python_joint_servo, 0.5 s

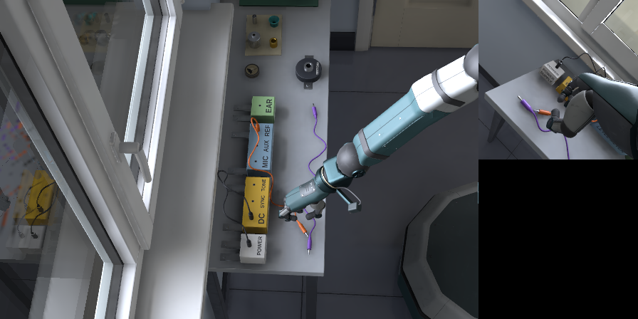R joints -24 24 116 0 8, 554 246 42, 1 9 -100, 95 31 4, 9, tips 18 30 106, 18 64 108, 6 43 74. Torso joints 478. Camera 399 1032 1766, 17 -46 -87, -97 -22 -7
arm.servo_j([-0.426, 0.427, 2.030, -0.001, 0.137])
arm.gripper.move(0.009)
arm.move_thumb(0.018, 0.030, 0.106)
arm.move_index(0.018, 0.064, 0.108)
arm.move_middle(0.006, 0.043, 0.074)
torso.move(0.478)

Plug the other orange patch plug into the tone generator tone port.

arm.servo_j([-0.431, 0.435, 2.031, -0.011, 0.142])
arm.move_thumb(0.017, 0.030, 0.107)
arm.move_middle(0.006, 0.044, 0.074)
